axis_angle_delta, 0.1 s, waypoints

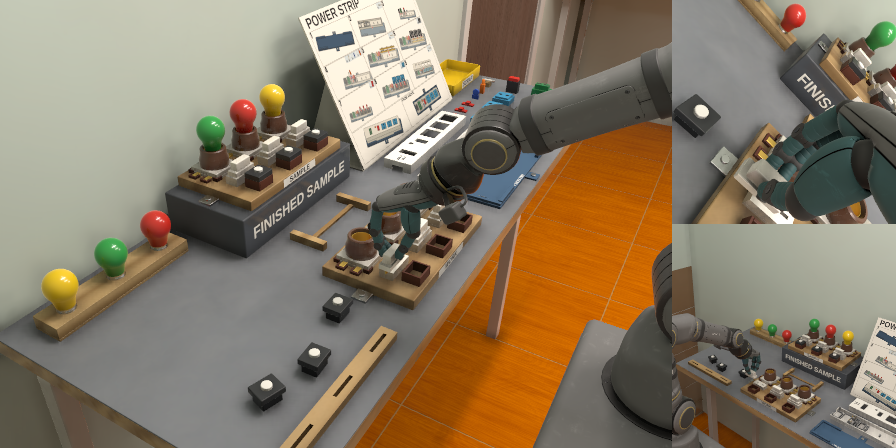R 424 41 79, 3 3 -100, 100 0 3, 7, tips 13 30 104, 19 50 105, 6 50 105. Base. Camera 119 680 578, 44 -71 -54, -85 -53 0

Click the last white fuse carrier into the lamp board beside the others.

position: 1.1 -3.1 -0.6; rotation: -0.53 -0.85 -0.07 0.7; gripper: 0.0; thumb: 0.3 2.6 -1.2; index: -0.2 -1.4 -0.6; middle: -0.1 -1.1 -0.6
base: 0.0 -0.1 0.0
